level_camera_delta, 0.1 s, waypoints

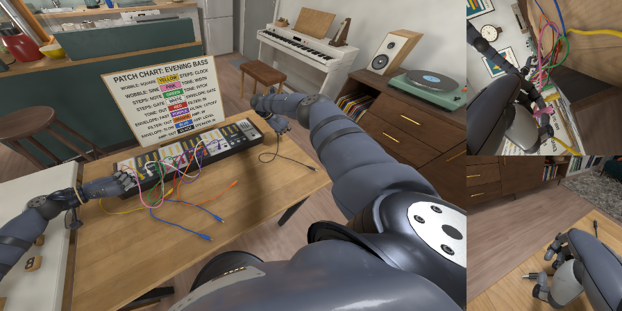R 248 560 629, 23 91 33, 83 0 -56, 10, tips 17 29 107, 18 65 108, 6 43 74, -10 41 66, -21 39 60. L -398 514 316, 11 38 92, -99 1 12, 1, tips 17 -35 106, 19 -56 108, 6 -45 62, -10 -43 56, -22 -42 50. Base. Camera 605, 0 78 63, 100 0 0

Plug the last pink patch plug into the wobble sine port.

R500500500500500500501t500500499i500500500m500500500r500500499l499500499 L502500499500500500499t501492496i502508496m500500501r500501501l500500500 B500500500
